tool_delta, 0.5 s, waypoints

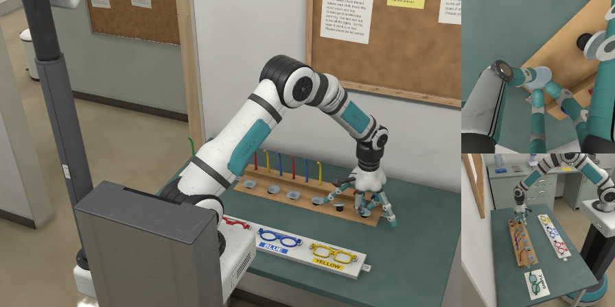R 341 1101 1354, 0 100 0, 58 0 82, 19, tips 0 -17 145, 106 -34 135, 11 14 146, -11 14 146, -105 -34 136. Base. Camera 1146, -3 55 84, 100 5 0

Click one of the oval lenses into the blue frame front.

R499498496500500500485t500508496i491503507m495494497r505494496l512504508 B500500500
